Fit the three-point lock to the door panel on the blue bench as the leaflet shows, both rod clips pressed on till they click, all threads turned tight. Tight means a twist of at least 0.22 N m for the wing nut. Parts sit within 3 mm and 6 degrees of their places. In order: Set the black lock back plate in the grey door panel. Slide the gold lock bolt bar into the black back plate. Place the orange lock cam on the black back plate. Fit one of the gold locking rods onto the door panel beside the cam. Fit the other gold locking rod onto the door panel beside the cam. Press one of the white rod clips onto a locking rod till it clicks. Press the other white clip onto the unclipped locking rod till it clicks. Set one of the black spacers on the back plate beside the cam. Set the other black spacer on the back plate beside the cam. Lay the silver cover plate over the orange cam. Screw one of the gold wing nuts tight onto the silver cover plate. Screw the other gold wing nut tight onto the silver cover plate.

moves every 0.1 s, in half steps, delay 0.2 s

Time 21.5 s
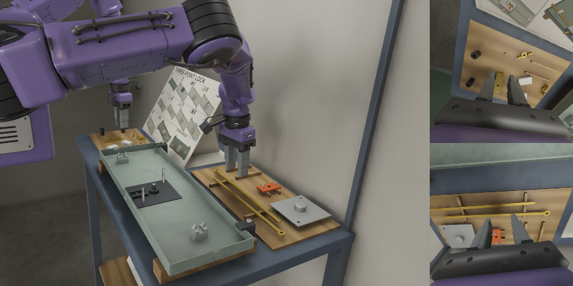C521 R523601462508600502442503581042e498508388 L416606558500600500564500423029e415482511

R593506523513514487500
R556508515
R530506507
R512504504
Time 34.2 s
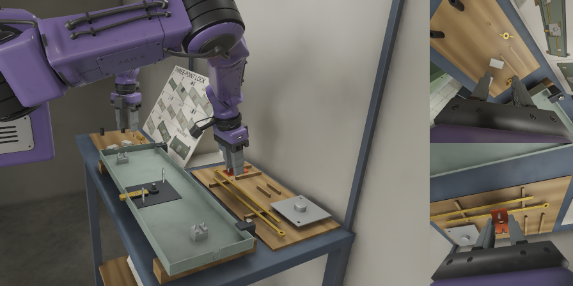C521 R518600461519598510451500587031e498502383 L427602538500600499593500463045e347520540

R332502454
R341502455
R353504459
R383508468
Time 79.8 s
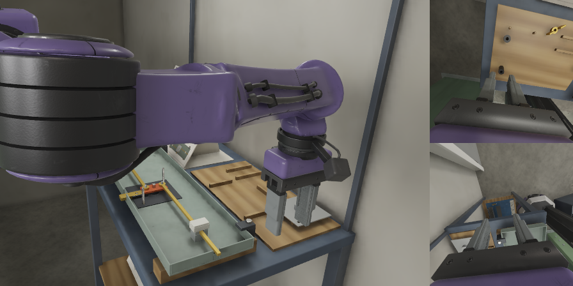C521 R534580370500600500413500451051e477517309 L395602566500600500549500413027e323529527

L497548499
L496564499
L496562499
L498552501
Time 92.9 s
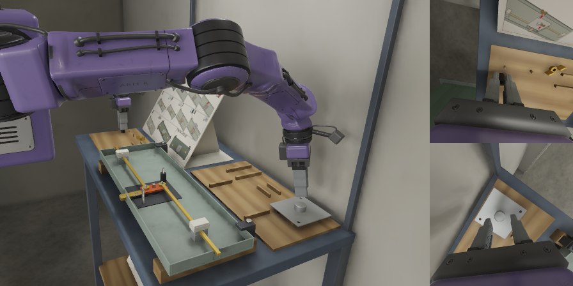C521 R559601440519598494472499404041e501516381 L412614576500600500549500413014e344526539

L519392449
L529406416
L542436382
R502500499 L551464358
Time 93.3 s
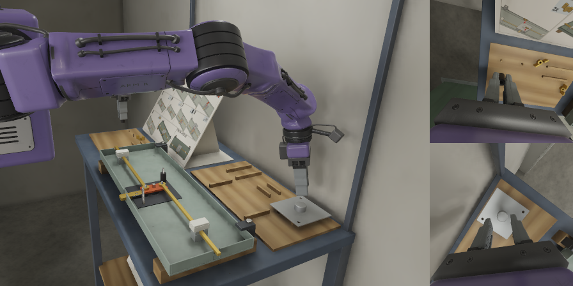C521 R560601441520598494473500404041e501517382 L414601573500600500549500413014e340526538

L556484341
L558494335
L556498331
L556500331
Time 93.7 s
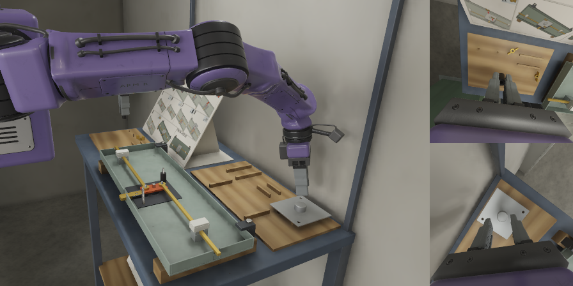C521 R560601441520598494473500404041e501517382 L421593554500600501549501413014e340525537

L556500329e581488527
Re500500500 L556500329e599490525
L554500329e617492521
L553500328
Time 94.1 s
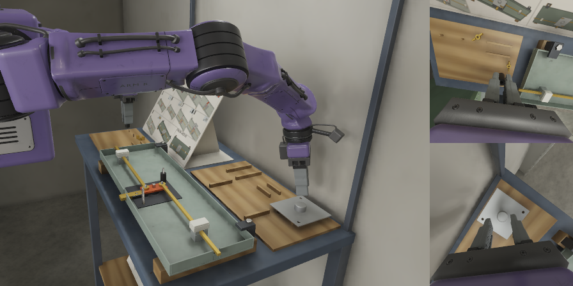C521 R560601441520598494473500404041e501517382 L430593528500600501549501413014e349523541

L553502328
L553502328e668484489
L551502328e671486475
L551500328e677486454
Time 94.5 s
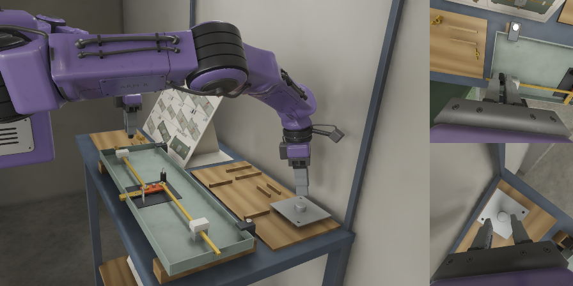C521 R560601441520598494473500404041e501517382 L439593502500600501549501413014e369521544

L551500326e677486436
L551500326e672488416
L550500324e662492400
L549500327e649498386
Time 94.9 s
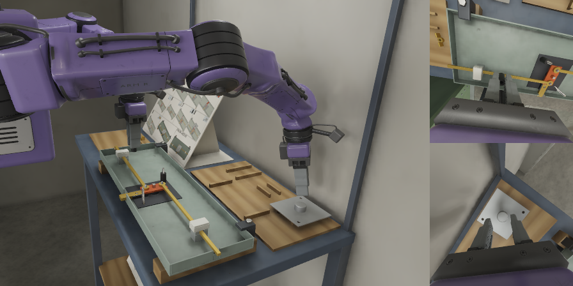C521 R560601441520598494473500404041e501517382 L447593476500600501549501413014e396518539

L546500332e630498380
L541500347e607500381
L532504377e578506401
L522506410e553506425
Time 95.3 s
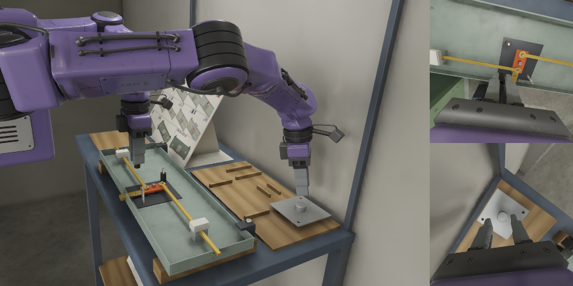C521 R560601441520598494473500404041e501516382 L455593449499600501549501413014e421517522

L514506447e529508456
hold
L503502490
hold
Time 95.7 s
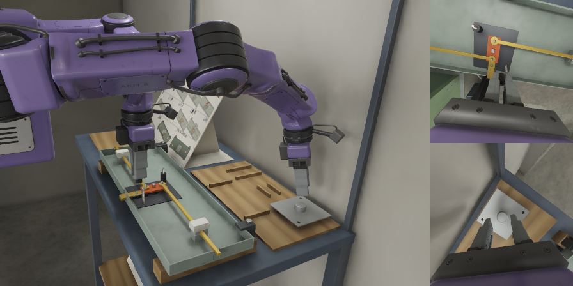C521 R560601440520598494473500404041e501517382 L460594433500600500549501413014e431517509

hold
hold
hold
hold
hold
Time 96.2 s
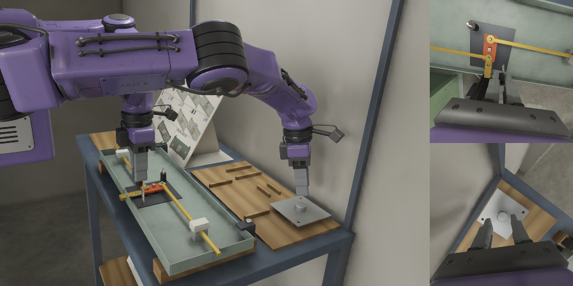C521 R560601441520598494473500404041e501517382 L460594432500600500549500413014e432518508

L502500499
L506504500
L510506499
L513508500
L511506501
hold
L502504499
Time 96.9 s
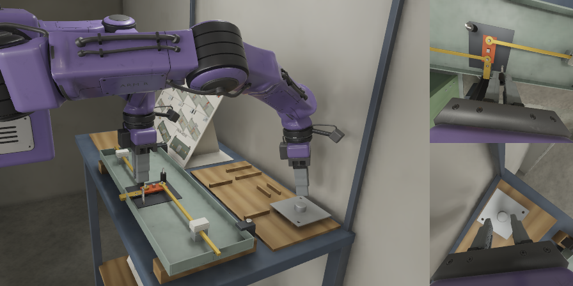C521 R560601441520598494473500404041e501517382 L462595432500600500549500413014e432518508

L500508500
L500512500
L500514500
L500516500
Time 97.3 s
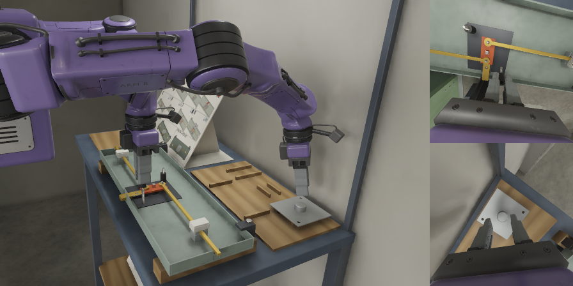C521 R560601441520598494473500404041e501517382 L462595432500600500549500413014e433519507

L500516500
L500516500
L500514500
L500514500
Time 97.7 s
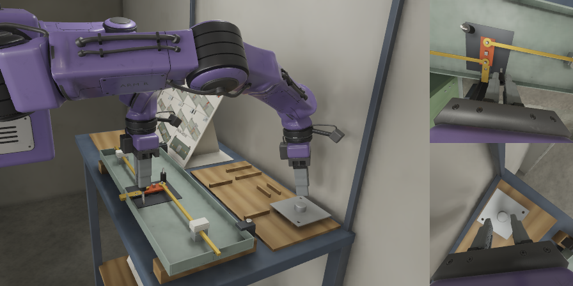C521 R560601441520598494473500404041e501517382 L462598432500600500549500413014e433520507

L500516500
L500516500
L498516501e501516502
L498514501
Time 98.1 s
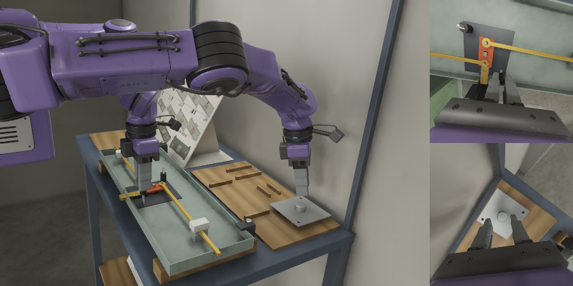C521 R560601441520598494473500404041e501517382 L462600432500600500549500413014e433522507

L500516500
L500516500
L500516500
L500514500
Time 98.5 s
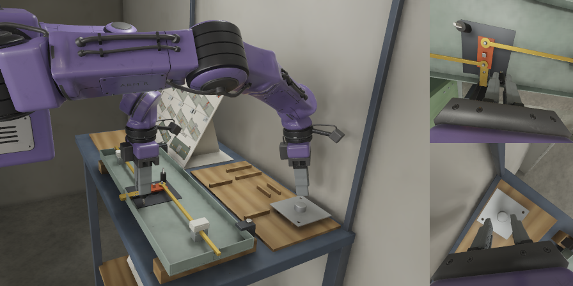C521 R560601441520598494473500404041e501517382 L462603432500600500549500413014e433524507

L500514500
L500516500
hold
L498508501
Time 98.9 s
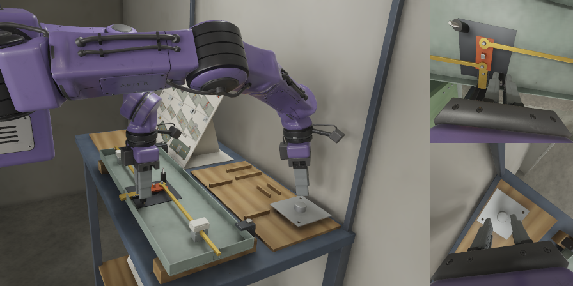C521 R560601441520598494473500404041e501517382 L462605432500600500549500413014e433525506

hold
hold
L500500500
hold
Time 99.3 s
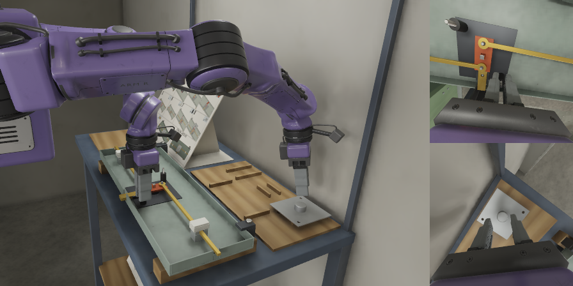C521 R560601441520598494473500404041e501517382 L462607432500600500549500413014e433526506

L500500500500500500512
R500506500
R500518500
R499538498
R497558499
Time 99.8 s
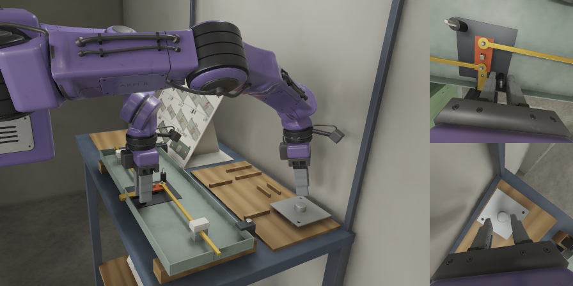C521 R560602441520598494473500404041e501517382 L462607432500600500549500413026e433526506

R497562499 L500490500
R498556501 L500472500
R500538500e498524507 L499448504500496500500e495470510
R500522500 L496424512500492500500e489456517
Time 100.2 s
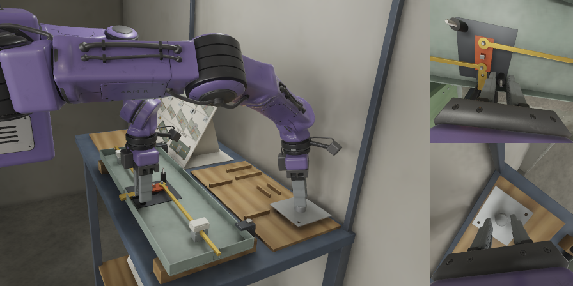C521 R560610440520598494473500404041e501521383 L462606432500600500549500413026e433526506

L488426538500478500500e473448539
R497504499500498500460 L476444572500462500505e454454564
R500500500 L465470607500444500500e429458590
L456486638500428500506e406466604
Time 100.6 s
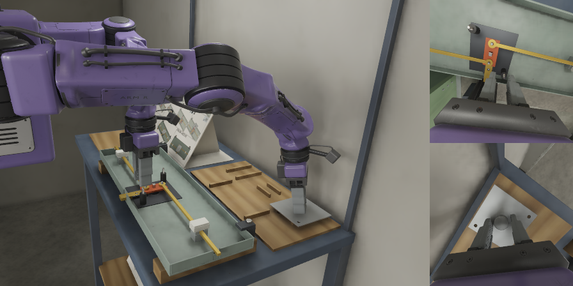C521 R560614440520598494473500404041e501525384 L461596435500600500555500416027e432520509

L448496657500418500500e383472610
L445498667501412502507e362478610
L444502669501410502500e348486600
L444502671501410502500e336494588
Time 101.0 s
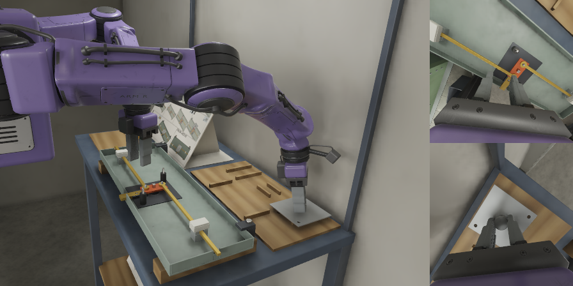C521 R560614440520598494474500403029e501524384 L455593456501600500582499443044e419514524

R498488501 L444502671501408502500e330502571
R498472501 L442502672501408502500e326510553
R494440500 L442508670501410502500e330520535
R485408501 L442516670501410502503e336530520
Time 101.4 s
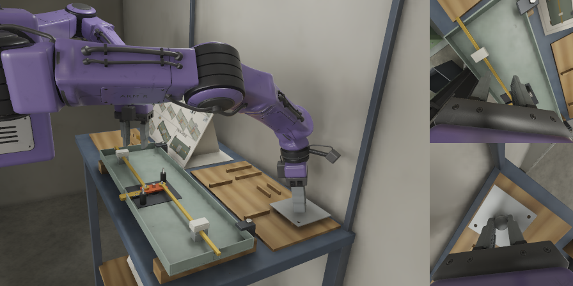C521 R560613440520598494474500403029e501524384 L446593483501600499599499488044e394512539

R459398503 L442532664501412502500
R426410506 L444548657501416502500
R389440508 L453554634503428501500
R358468510 L463550603503446501500
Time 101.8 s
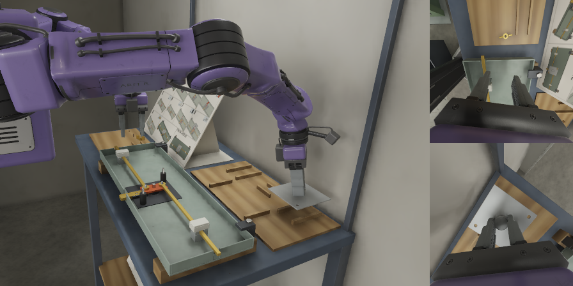C521 R557601441520598494474500403029e501516381 L438596509501600499593500536047e367516544

R337486511 L476536567503464501500
R326494511
R322498512
R320498513
